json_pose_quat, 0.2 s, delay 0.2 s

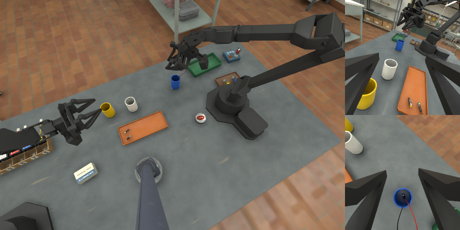R 311 -298 152, 45 44 -78, 71 -70 2, 45. L 274 42 168, 6 -99 -13, -96 -9 25, 66. Camera -108 -35 648, 37 -25 -89, -56 -83 0
{"right": {"position": [0.311, -0.298, 0.152], "rotation": [0.121, -0.868, -0.366, -0.312], "gripper": 0.045}, "left": {"position": [0.274, 0.042, 0.168], "rotation": [0.510, 0.609, -0.441, 0.417], "gripper": 0.066}}

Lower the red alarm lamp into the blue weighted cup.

{"right": {"position": [0.295, -0.316, 0.221], "rotation": [0.123, -0.867, -0.367, -0.313]}}
